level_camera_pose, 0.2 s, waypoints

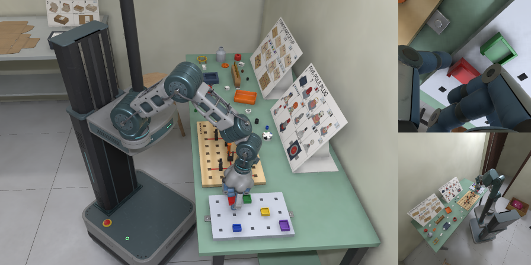R 128 1004 773, -13 99 -1, 6 0 -100, 54, tips 0 -37 158, -15 0 129, 0 37 157, 23 0 97. Base. Camera 1042, 0 66 75, 100 -1 0
R532751443487599499506500400054t500500500i500500500m500500500r500500500 B500500500

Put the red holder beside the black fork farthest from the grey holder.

R532751443487599499507500400051t500504500i498500498m500496500r501500502
